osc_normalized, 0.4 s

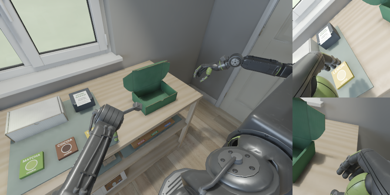R 464 -335 918, 11 49 -86, 99 -10 7, 31, tips 15 24 124, 21 70 125, 4 70 125, -13 70 122, -27 72 109. L 432 307 935, 1 0 -100, -100 6 -1, 96, tips 15 12 123, 21 -106 124, 4 -106 125, -13 -107 121, -28 -104 102. Base. Camera 82 391 1425, 58 -45 -68, -60 -80 2

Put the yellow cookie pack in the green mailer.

[0.018, 0.014, -0.003, -0.003, 0.005, 0.000, 0.34, 0.000, 0.000, 0.000, 0.000, 0.000, 0.000, 0.000, 0.000, 0.000, 0.000, 0.000, 0.000, 0.000, 0.000, 0.000, 0.012, 0.010, -0.008, -0.003, 0.005, 0.000, -1.00, 0.000, 0.000, 0.000, 0.000, 0.000, 0.000, 0.000, 0.000, 0.000, 0.000, 0.000, 0.000, 0.000, 0.000, 0.000, 0.304, 0.387, -0.005]
